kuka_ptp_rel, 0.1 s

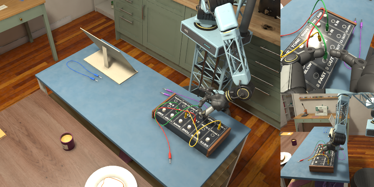R joints -46 51 25 104 -63 75 -111, 473 442 124, 47 -55 -69, -75 -66 1, 12, tips 0 -19 158, 30 125 156, 0 16 160, -30 124 157. Torso joints 591. Base. Camera 1332 1197 1325, -38 -60 -70, -84 54 0

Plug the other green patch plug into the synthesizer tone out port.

PTP_REL {A1 -0.25, A2 0.17, A3 0.05, A4 -0.26, A5 0.13, A6 0.17, A7 0.07}
GRIP(3.9)
SET_thumb({thumb_x 0.0, thumb_y 1.1, thumb_z 0.0})
SET_middle({middle_x 0.0, middle_y -1.4, middle_z 0.0})
